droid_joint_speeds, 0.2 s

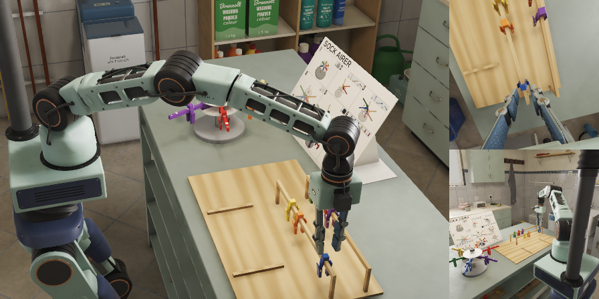R joints 45 61 11 46 -10 74 -126, 546 -433 984, 0 1 -100, 100 -1 0, 28. Torso joints 408. Base. Camera 7 -1444 1980, 24 80 -55, 96 -28 0

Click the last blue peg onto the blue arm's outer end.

[0.01, 0.03, 0.00, 0.07, 0.00, -0.09, 0.01, 0.80, 0.000, 0.000, 0.000, 0.00]
